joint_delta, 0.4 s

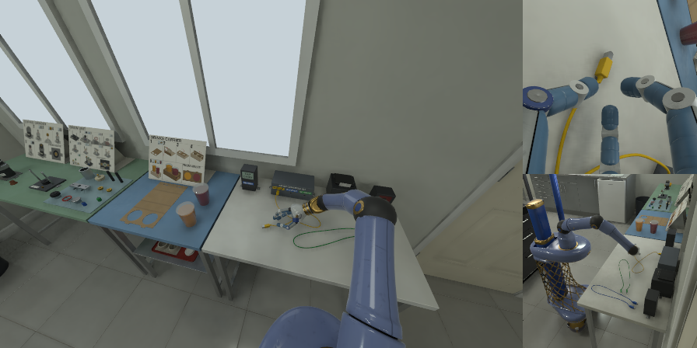R joints 13 65 21 77 -139 -60 112, 579 198 53, -13 81 -57, 82 41 39, 26, tips 0 -21 147, 18 10 147, -18 10 147. Torso joints 542. Base. Camera 25 169 779, 77 16 -62, 20 -98 0

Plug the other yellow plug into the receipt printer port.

R494503501504500509486501i500500500m500500500 B500500500
